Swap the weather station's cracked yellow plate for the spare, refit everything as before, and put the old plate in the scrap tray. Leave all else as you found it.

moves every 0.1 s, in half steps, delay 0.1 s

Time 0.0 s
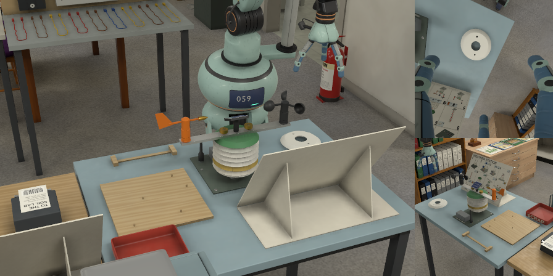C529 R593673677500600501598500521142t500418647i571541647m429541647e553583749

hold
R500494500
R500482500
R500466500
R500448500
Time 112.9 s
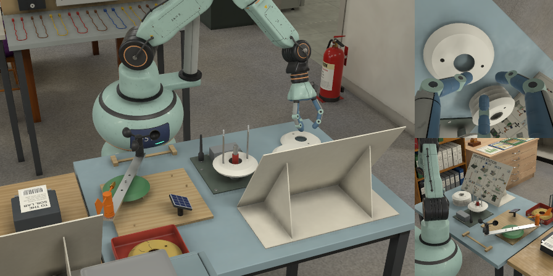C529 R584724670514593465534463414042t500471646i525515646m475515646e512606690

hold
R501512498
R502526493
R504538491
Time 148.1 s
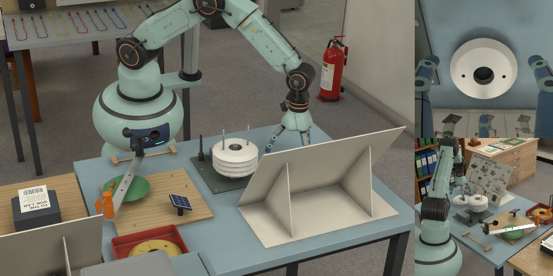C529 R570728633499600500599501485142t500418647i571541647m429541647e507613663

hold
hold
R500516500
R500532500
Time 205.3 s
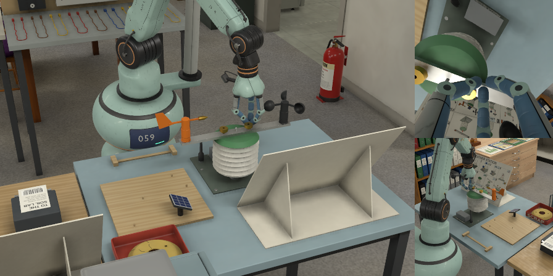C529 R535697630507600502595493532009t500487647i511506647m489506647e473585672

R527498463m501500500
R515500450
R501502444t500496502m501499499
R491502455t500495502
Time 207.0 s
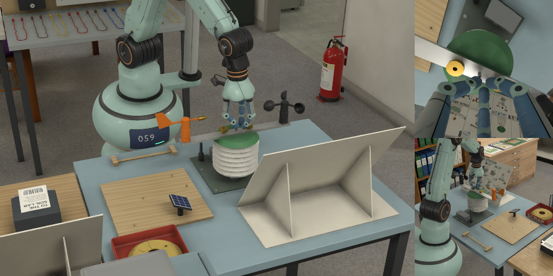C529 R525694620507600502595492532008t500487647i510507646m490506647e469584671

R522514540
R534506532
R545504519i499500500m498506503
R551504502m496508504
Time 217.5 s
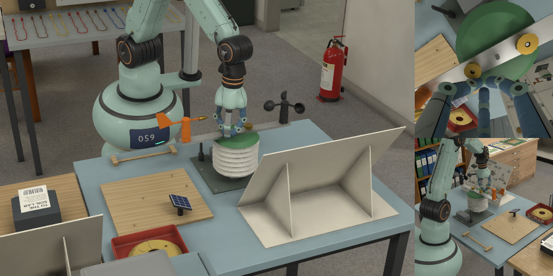C529 R515697609494600498578504438008t500489646i511506647m489506647e471587666

R460500522
R472500535t500501500
R484500546i502497500
R500502552i508493501
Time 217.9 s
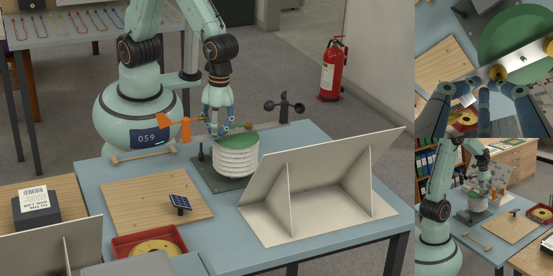C529 R507697612494600497578503438010t500487647i504513645m489506647e466584670

R518504549i512494504
R533504536i512499505
R540500522i504500502
R544498508i499501500
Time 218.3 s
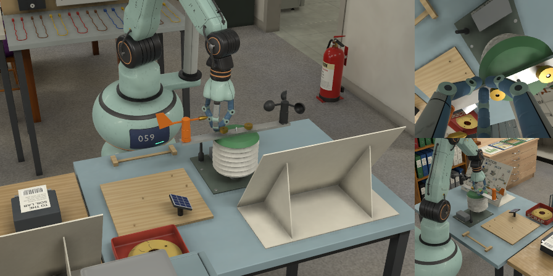C529 R509697622494600497578503438009t500488647i512505647m489506647e465582674

R548494493i498501499m503503500
R547486474m502506501
R535488461m498508503
R518504453m499506502
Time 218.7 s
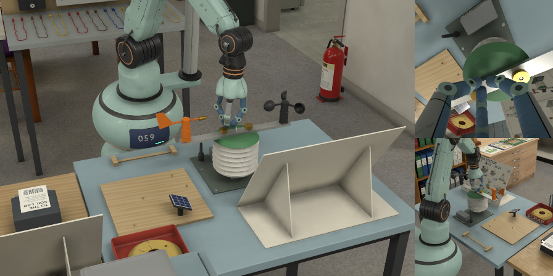C529 R518695621493600497578504438007t500488647i511506647m491502645e470584672

R500516454m500503500
R482512459m500501500
R464506462t500498500
R453502472
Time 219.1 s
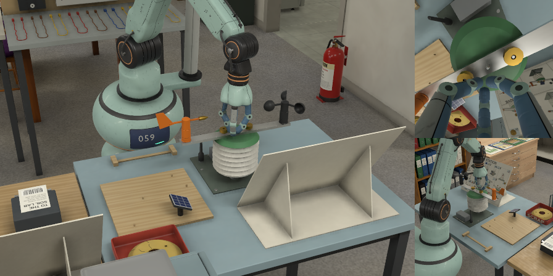C529 R520696612493600498578504438007t500490646i511506647m490507647e473587666

R458500483t500496501
R479500493
R493500498t500500501
Rt500501500
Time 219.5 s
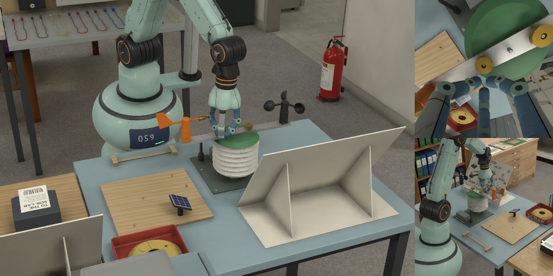C529 R512697607494600498578503438009t500487647i511506647m489507647e470587665

R500500500
R493500506
R478500519
R467500530
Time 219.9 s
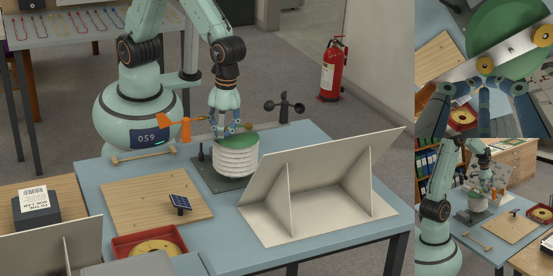C529 R511697607494600497578503438009t500488647i511506647m489507647e469586666

R472500539
R484502546
R502502551
R518504549i511496504
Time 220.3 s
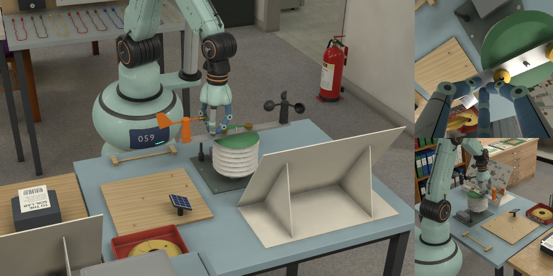C529 R506696614494600497578503438007t500488647i502509643m489506647e465583671

R531504537i511499504
R540500522i503500501
R543498506i499501500
R548494493m503503499
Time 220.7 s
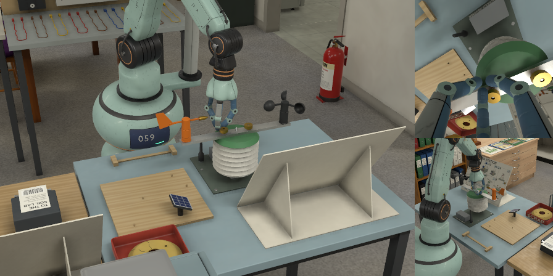C529 R511697623493600497578503438011t500488647i513505647m486503647e466582674

R545484475m503508501
R535486461m500509503
R518504453m499503501
R501518454m499500500
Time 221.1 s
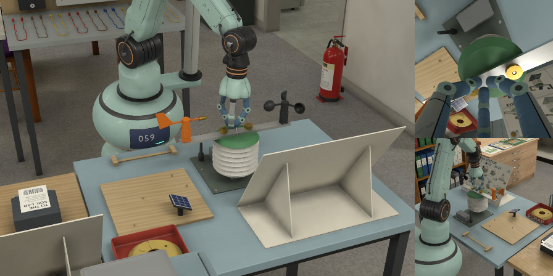C529 R520694619493600497578504438008t500488647i511506647m490506646e471585671

R482514457
R465506466
R455502480t500497501
R453500495t500496502
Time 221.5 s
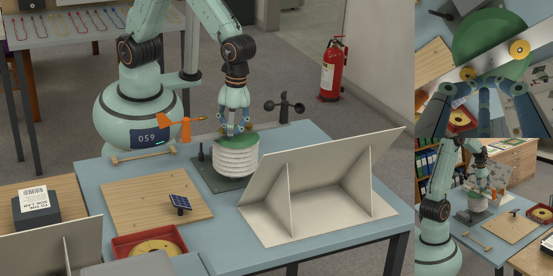C529 R517697610494600498578504438007t500491645i511506647m490507646e472587666

R455500509t500498501
R460500522
R472500535
R484500546i502497500
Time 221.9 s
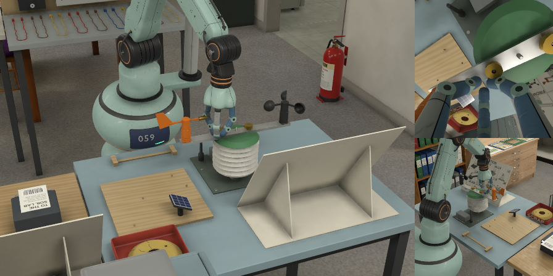C529 R508697610494600497578503438009t500487647i508509647m489506646e467585668

R500502552i507494501
R518504549i511496503
R533504536i511499504
R540500522i503501501
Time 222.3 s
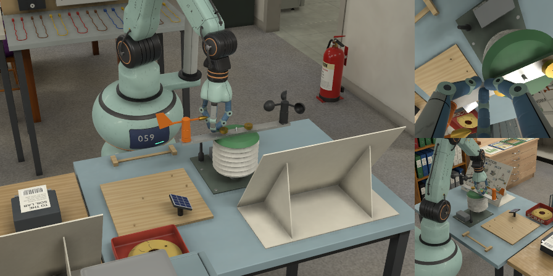C529 R507697620494600497578503438008t500487647i509505646m489506647e465582674

R544498508i499501500
R547492491m503503500
R545482475m501505502
R535486463m498507503
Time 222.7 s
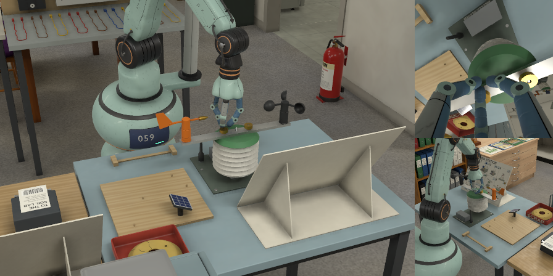C529 R516696623493600497578503438007t500487647i512506647m491500644e468583673

R517504456m499503501
R499518452m500502500
R481514455
R465508464
